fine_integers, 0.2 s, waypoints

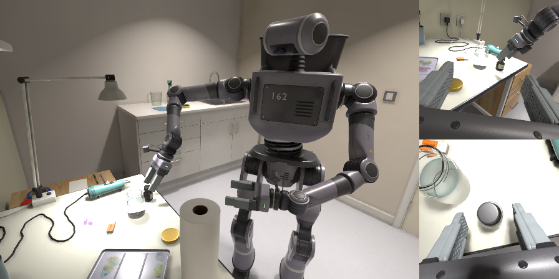R 409 -508 74, 45 -31 -84, -59 -81 -2, 63. L 455 -139 160, 11 -99 -1, -99 -11 0, 94. Camera 1073 12 566, -88 -34 -33, -37 93 3
40916,-50817,7387,27195,-8954,8194,6329,45455,-13882,15973,13016,-11597,12874,9400

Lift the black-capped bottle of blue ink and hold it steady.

41797,-51403,5085,27187,-8953,8220,6329,45460,-13880,15975,13011,-11596,12875,9400
